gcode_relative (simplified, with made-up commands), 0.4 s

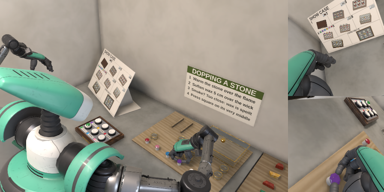R 495 -274 23, -1 2 -100, -24 97 2, 8, tips 18 30 106, 18 62 108, 6 44 70, -10 41 62, -21 39 56. L 331 463 325, 0 0 -100, -100 0 0, 96, tips 15 12 123, 21 -106 124, 4 -106 125, -13 -107 122, -28 -104 102. Base. Camera -309 -637 932, 69 49 -53, 59 -81 1

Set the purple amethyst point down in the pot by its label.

T1 G91 G1 X-0.8 Y3.2 Z27.9 A0.0 B0.0 C0.0 S0.0
T1 M100 (middle) 0.0 0.1 -3.3
T1 M100 (ring) 0.1 0.3 -2.5
T1 M100 (little) -0.9 0.6 -2.1
